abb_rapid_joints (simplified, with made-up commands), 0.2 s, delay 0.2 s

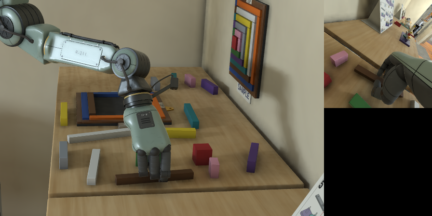R joints -8 12 76 -20 -62 53, 648 38 2, 1 15 -99, 79 -61 -9, 6, tips 22 37 128, 24 71 130, 8 52 89, -13 49 79. Torso joints 767. Base. Camera 1295 -821 542, -57 75 -33, 79 61 5
MoveAbsJ [-7.8,12.1,76.4,-20.2,-62.2,53.3], v10, fine, tool0;
g_MoveTo 5.6;
Set_thumb [22.4,36.9,128.4];
Set_index [24.4,70.6,130.2];
Set_middle [8.3,52.5,88.6];
Set_ring [-13.5,48.5,78.9];
Set_torso [767.2];
Set_base [0.0,0.0,0.0];

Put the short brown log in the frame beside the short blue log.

MoveAbsJ [-7.9,11.7,78.6,-19.9,-63.9,52.8], v50, fine, tool0;
g_MoveTo 0.0;
Set_thumb [23.4,43.4,125.9];
Set_index [25.4,65.2,127.8];
Set_middle [8.3,51.8,81.8];
Set_ring [-13.5,48.6,73.6];
